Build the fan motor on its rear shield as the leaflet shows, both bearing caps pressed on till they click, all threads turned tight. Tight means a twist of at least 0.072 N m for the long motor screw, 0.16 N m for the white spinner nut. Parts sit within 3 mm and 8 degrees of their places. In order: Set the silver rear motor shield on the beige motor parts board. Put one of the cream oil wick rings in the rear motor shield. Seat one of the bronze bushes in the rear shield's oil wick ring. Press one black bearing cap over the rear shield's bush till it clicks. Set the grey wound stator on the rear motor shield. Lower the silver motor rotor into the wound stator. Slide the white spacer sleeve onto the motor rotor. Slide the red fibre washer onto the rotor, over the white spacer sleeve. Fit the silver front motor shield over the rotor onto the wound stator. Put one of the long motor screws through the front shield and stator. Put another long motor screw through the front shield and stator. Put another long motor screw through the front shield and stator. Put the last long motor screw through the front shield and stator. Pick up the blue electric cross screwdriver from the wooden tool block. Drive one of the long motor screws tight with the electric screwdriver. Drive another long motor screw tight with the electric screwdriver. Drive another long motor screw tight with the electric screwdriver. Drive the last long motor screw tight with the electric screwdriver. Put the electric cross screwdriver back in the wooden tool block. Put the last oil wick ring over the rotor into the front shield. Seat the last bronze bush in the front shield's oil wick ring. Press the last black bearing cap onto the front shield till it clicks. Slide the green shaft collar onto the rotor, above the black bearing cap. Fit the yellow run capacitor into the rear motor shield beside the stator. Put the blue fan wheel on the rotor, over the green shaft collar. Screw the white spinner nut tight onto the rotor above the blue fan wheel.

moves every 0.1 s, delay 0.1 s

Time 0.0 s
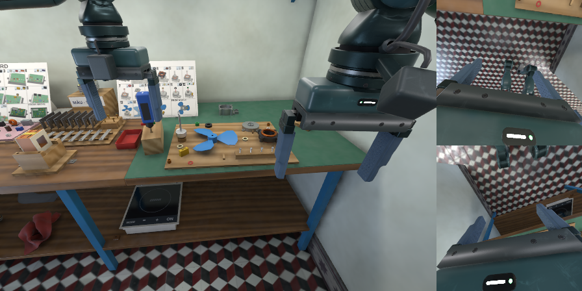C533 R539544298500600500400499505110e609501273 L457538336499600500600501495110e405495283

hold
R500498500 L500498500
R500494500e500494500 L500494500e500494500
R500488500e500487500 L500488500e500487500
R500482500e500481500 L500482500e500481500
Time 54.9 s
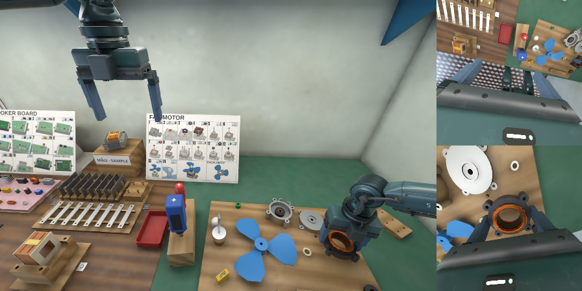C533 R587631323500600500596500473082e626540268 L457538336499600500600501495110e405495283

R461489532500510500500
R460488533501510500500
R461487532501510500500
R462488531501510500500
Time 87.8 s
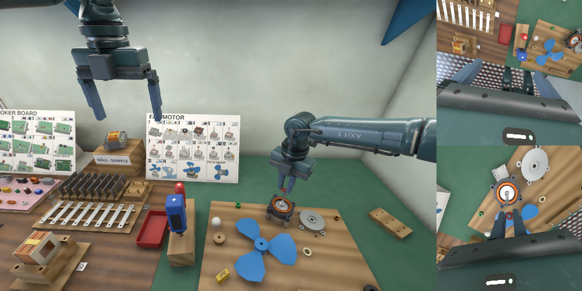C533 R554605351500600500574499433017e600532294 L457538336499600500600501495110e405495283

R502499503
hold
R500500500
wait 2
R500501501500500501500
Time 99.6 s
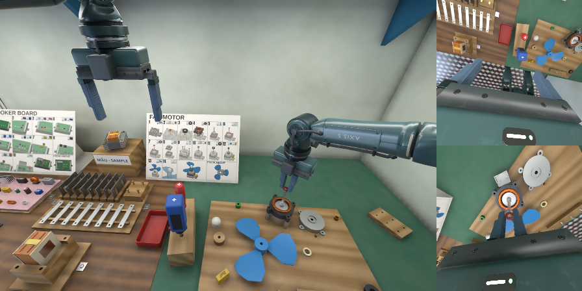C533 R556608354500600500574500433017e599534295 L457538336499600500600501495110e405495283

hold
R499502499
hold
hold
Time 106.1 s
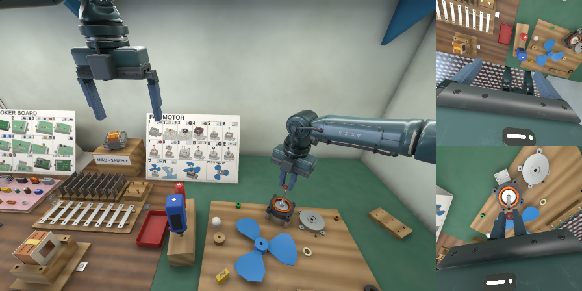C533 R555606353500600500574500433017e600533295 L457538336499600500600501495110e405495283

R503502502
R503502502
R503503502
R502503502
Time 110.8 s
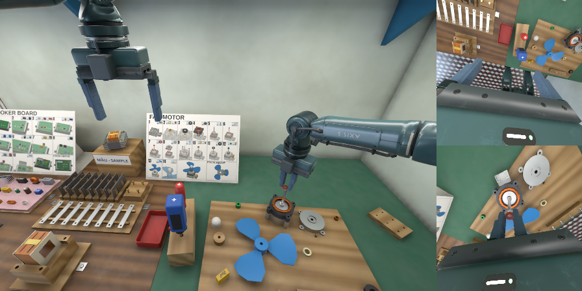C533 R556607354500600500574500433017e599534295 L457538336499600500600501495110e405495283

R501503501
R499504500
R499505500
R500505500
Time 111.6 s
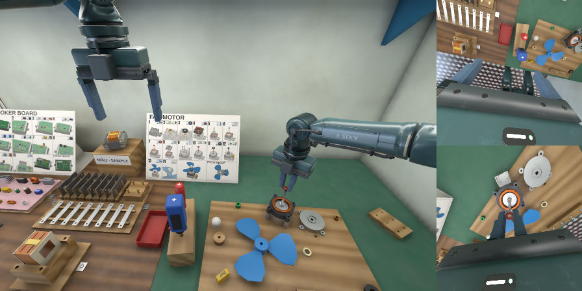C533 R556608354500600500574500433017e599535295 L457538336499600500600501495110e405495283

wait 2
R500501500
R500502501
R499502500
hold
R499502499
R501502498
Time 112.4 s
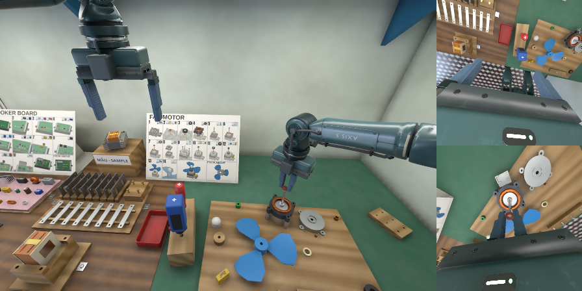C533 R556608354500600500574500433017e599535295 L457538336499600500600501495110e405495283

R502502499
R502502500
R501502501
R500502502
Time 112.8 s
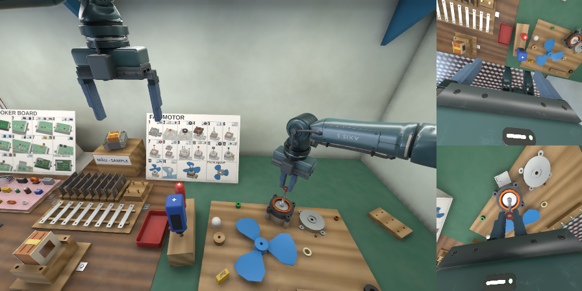C533 R556608354500600500574500433017e599535295 L457538336499600500600501495110e405495283

R499502501
R499502499
hold
hold
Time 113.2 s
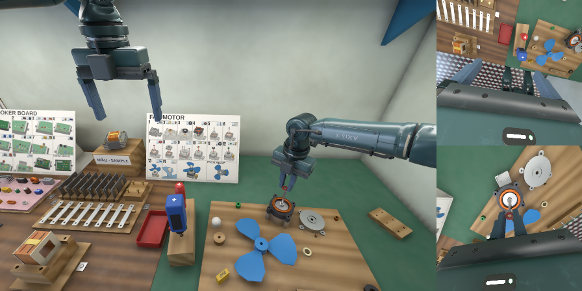C533 R556608354500600500574500433017e599535295 L457538336499600500600501495110e405495283

hold
R500498500
R500495499
R498493497
R497494495
R497496495
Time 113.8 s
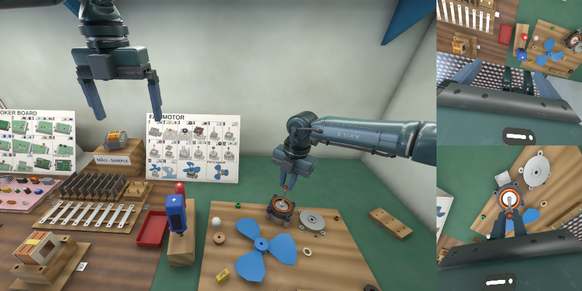C533 R555606353500600500574500433017e599534295 L457538336499600500600501495110e405495283

R498498497
hold
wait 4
R501501501
R502502502
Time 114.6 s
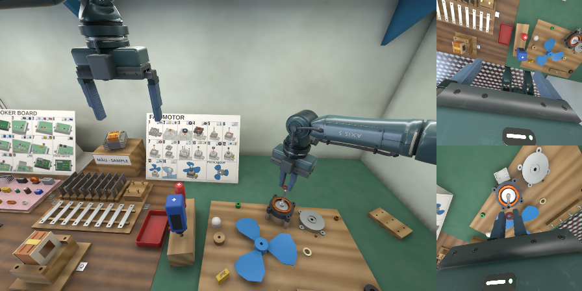C533 R555605352500600500574500433017e600533294 L457538336499600500600501495110e405495283

R503503502
R503504503
R503504503
R503504503
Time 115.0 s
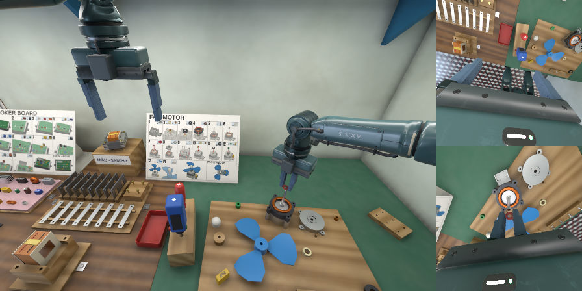C533 R556606353500600500574500433017e600534295 L457538336499600500600501495110e405495283

R502504502
R500504500
R499505499
R500500500
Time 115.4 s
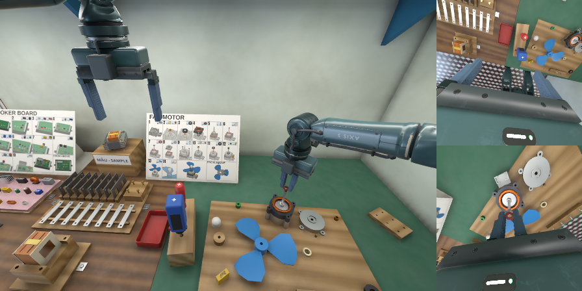C533 R556608354500600500574500433017e599535295 L457538336499600500600501495110e405495283

R500500500
hold
hold
hold
hold
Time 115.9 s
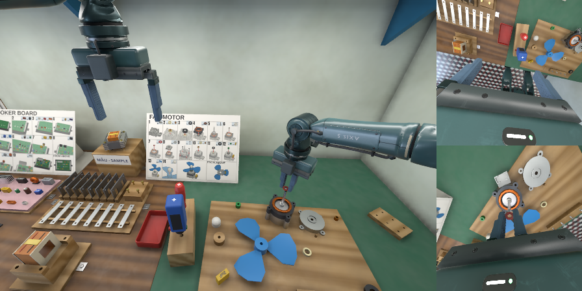C533 R556608354500600500574500433017e599535295 L457538336499600500600501495110e405495283

hold
R499501500
R499502500
R499502500
R499502499
hold
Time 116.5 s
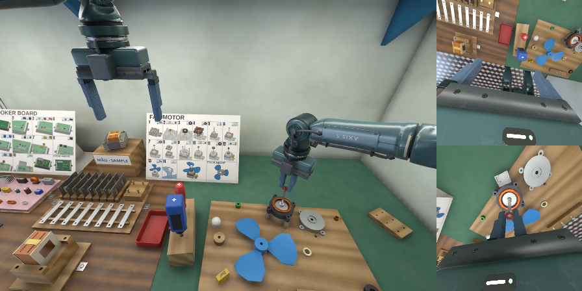C533 R556608354500600500574500433017e599535295 L457538336499600500600501495110e405495283

R501502498
R502502499
R503502500
R501502502
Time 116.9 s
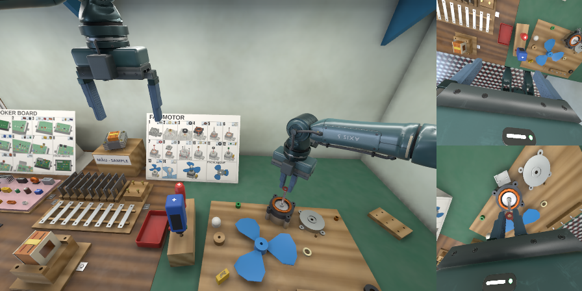C533 R556608354500600500574500433017e600535295 L457538336499600500600501495110e405495283

hold
hold
R500502499
hold
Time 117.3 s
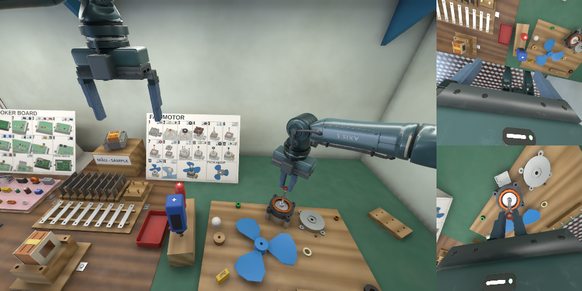C533 R556608354500600500574500433017e599535295 L457538336499600500600501495110e405495283

hold
hold
R500498500
R500495499
R498493497
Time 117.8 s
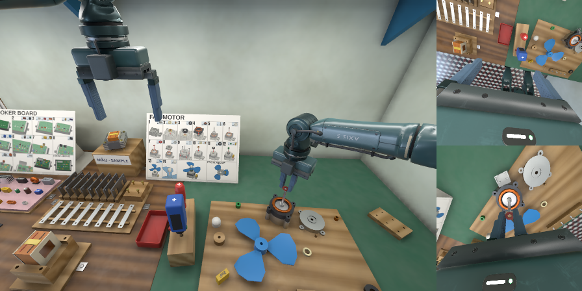C533 R556608354500600500574500433017e599535295 L457538336499600500600501495110e405495283

R496494495
R496496496
R497498498
hold
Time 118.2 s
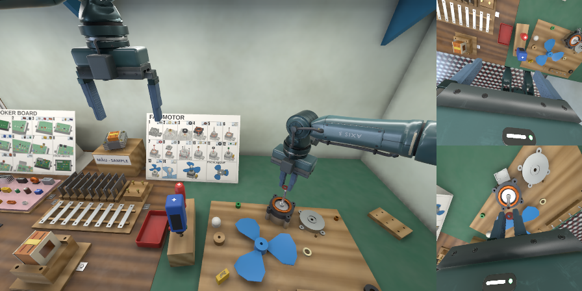C533 R555605352500600500574500433017e600533294 L457538336499600500600501495110e405495283

hold
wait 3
R501501500
R502502502
R503504503
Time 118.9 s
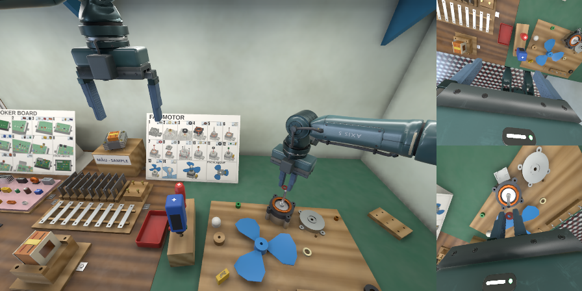C533 R555605352500600500574500433017e600534295 L457538336499600500600501495110e405495283

R503504503
R504504503
R504503503
R502503502
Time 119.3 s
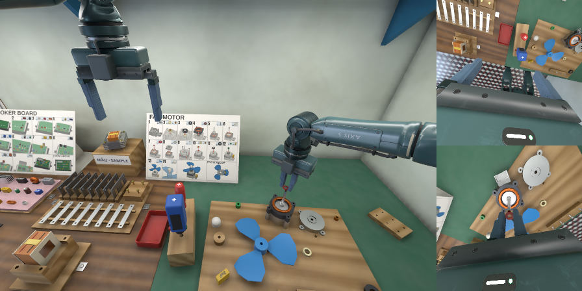C533 R556607354500600500574500433017e600535295 L457538336499600500600501495110e405495283

R499504500
R499505499
R500506500
R501500500
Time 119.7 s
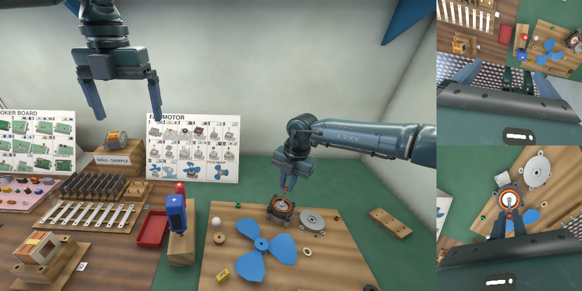C533 R556608354500600500574500433017e600535295 L457538336499600500600501495110e405495283

hold
hold
hold
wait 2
R500501501
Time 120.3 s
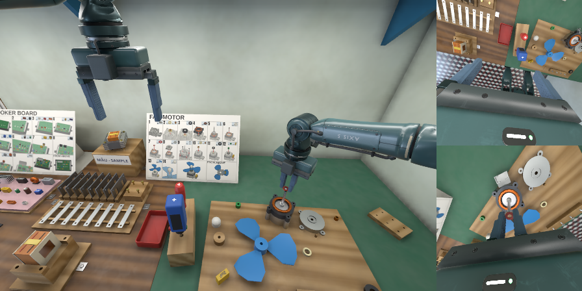C533 R556608354500600500574500433017e600535295 L457538336499600500600501495110e405495283

hold
R499501500
hold
R499502499
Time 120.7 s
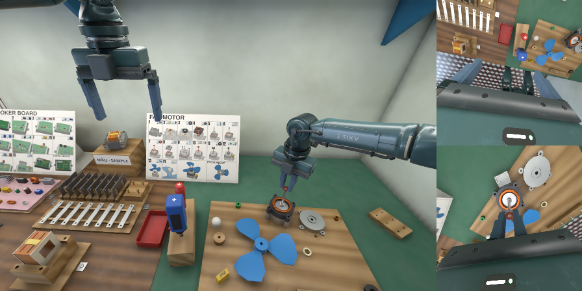C533 R556608354500600500574500433017e599535295 L457538336499600500600501495110e405495283

R500502498
R502501499
R503501501
hold
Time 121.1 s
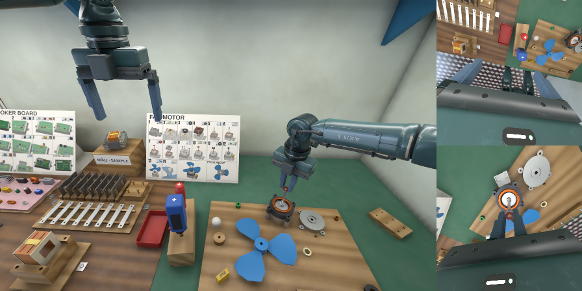C533 R556608354500600500574500433017e600535295 L457538336499600500600501495110e405495283

R499501501
hold
R499501500
R500502499
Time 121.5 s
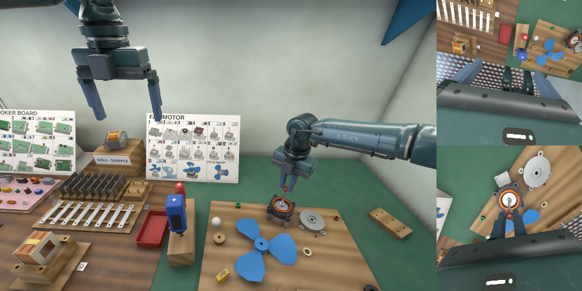C533 R556608354500600500574500433017e599535295 L457538336499600500600501495110e405495283

hold
hold
hold
R500498500
R500494500
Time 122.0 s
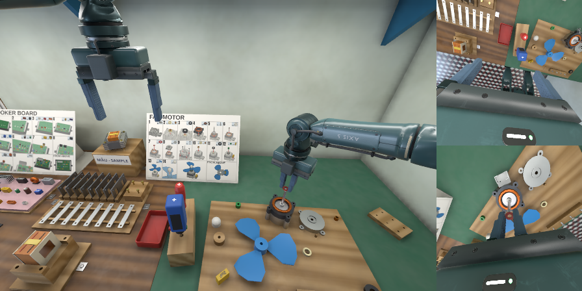C533 R556608354500600500574500433017e599535295 L457538336499600500600501495110e405495283

R498492498
R496494496
R496496496
R498498498
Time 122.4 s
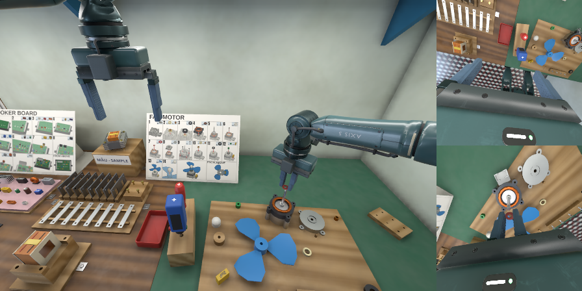C533 R555605353500600500574500433017e600534295 L457538336499600500600501495110e405495283

hold
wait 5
R502502502
R503503503
R503503503
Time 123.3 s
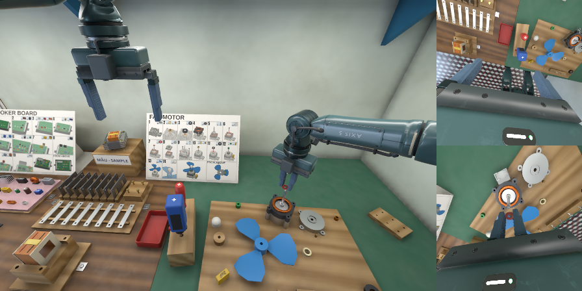C533 R555605353500600500574500433017e600534295 L457538336499600500600501495110e405495283

R503502503
R504502503
R504502503
R503502503
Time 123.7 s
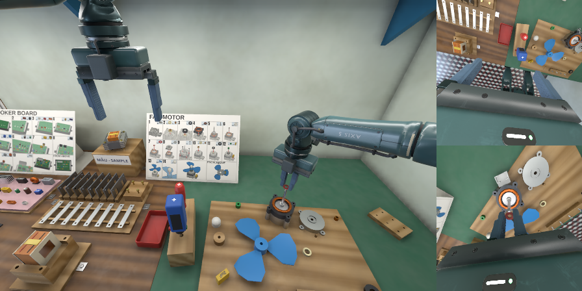C533 R557606354500600500574500433017e600535295 L457538336499600500600501495110e405495283

R502503502
R500504501
R499505500
R500505500
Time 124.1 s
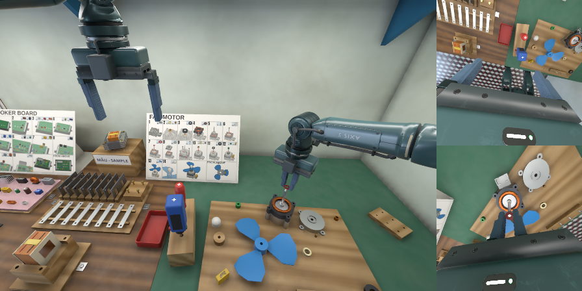C533 R557608355500600500574500433017e599536295 L457538336499600500600501495110e405495283

R501505500
R500505500
R500505500
R500505500
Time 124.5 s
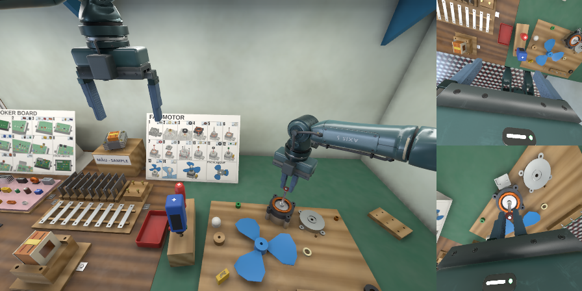C533 R557610355500600500574500433017e599536295 L457538336499600500600501495110e405495283

R500504500
R500504500
R500503500
R500502500
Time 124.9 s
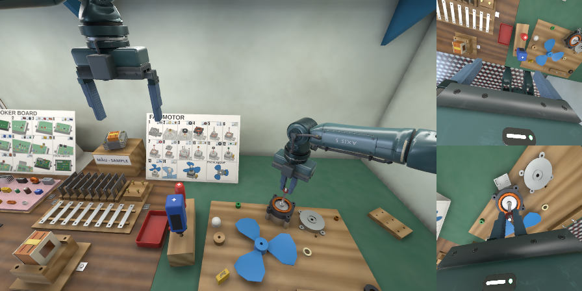C533 R557612355500600500574500433017e599538295 L457538336499600500600501495110e405495283

hold
hold
R500508500
R500516500
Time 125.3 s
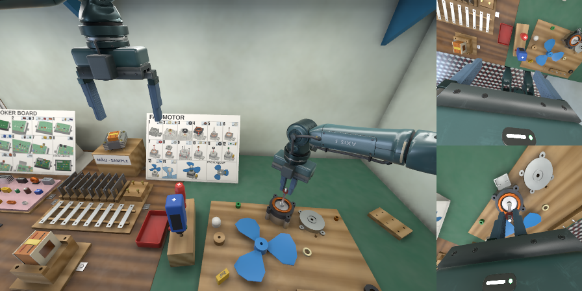C533 R557612355500600500574500433017e599538295 L457538336499600500600501495110e405495283

R500524500
R500527501
R500525500
R500518501
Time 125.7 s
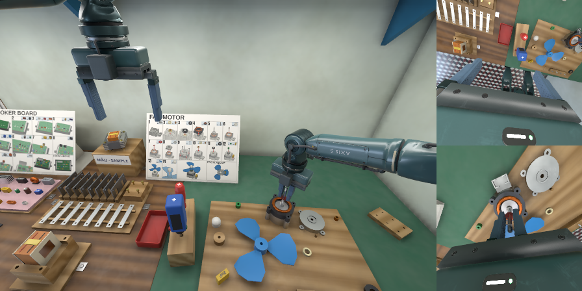C533 R557622355500600500574500433017e598542296 L457538336499600500600501495110e405495283

R501510501
R500505500
hold
hold
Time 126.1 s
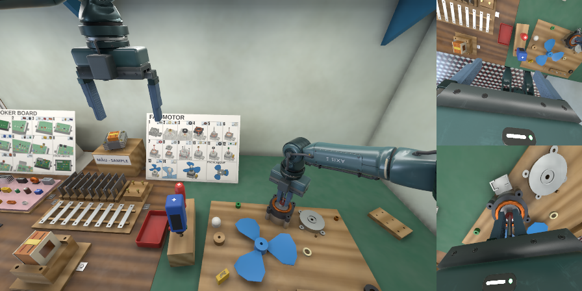C533 R557627355499600500574500433017e597545297 L457538336499600500600501495110e405495283

hold
R500500500500500499511
hold
hold
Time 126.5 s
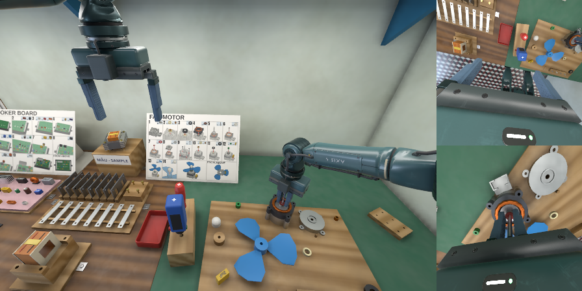C533 R557627355500600500574500433026e596545297 L457538336499600500600501495110e405495283

hold
R500493500
R500480500
R500464500
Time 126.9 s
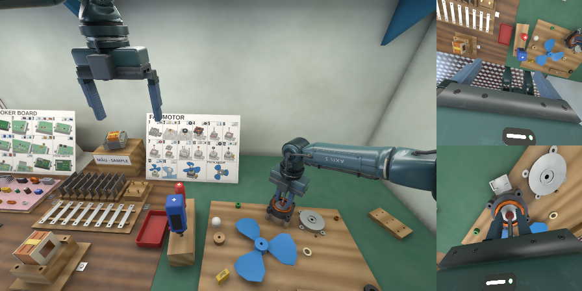C533 R557625355500600500574500433028e597543296 L457538336499600500600501495110e405495283

R500452499
R504454498501498500540
R511466497503495498540
R520480496505491495540e516483487
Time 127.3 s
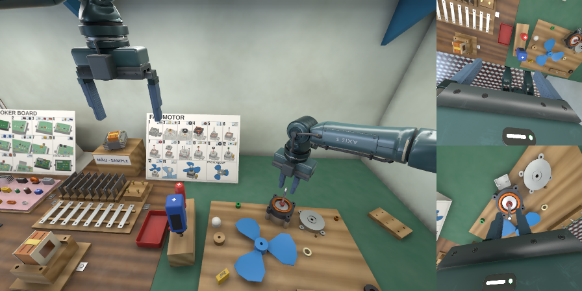C533 R558608354501600501575500434028e600536295 L457538336499600500600501495110e405495283

R527494494507488494540
R531502494509486493540
R532504494510485494539
R530505494510486494500
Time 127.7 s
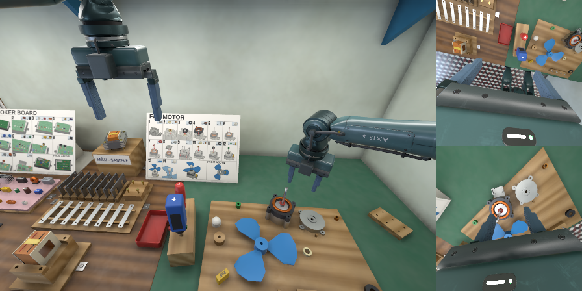C533 R570603352509599515586500450069e612531285 L457538336499600500600501495110e405495283

R528507494510487495500
R524514495508489496500
R519524497506492497500
R512537499504495498500
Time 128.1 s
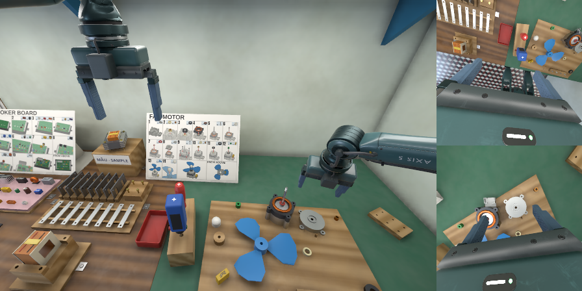C533 R581608350511595530594500466094e620534277 L457538336499600500600501495110e405495283

R505547500e499517503
R502547500501499500500e494517509
R500538500
R500525500
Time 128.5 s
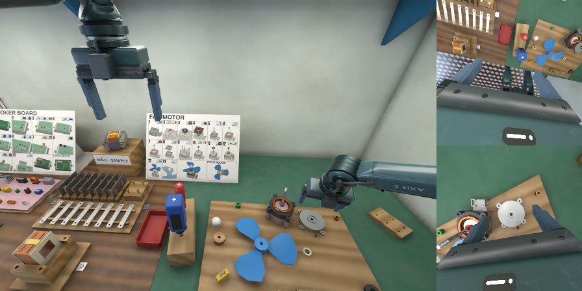C533 R583627349510594533595500470094e619542279 L457538336499600500600501495110e405495283

R500514500
R500506500
hold
hold
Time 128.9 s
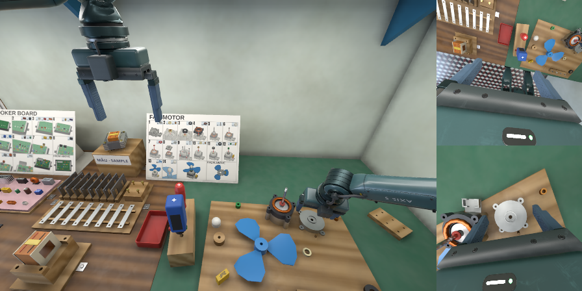C533 R583633349510594533595500470094e618544280 L457539336499600500600501495110e405495283

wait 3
R499502499
R498505497
R498510497500499500500
R498514498
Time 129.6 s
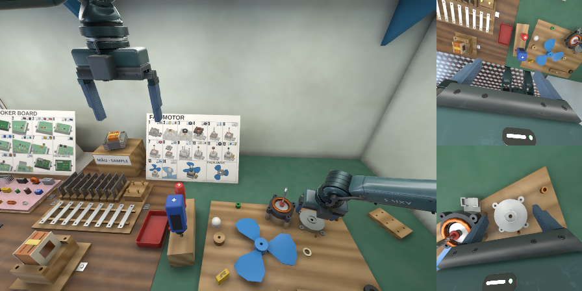C533 R583634348510594533595500470094e618544280 L457539336499600500600501495110e405495283

R499515499
R500512499
R500507500
R500504500
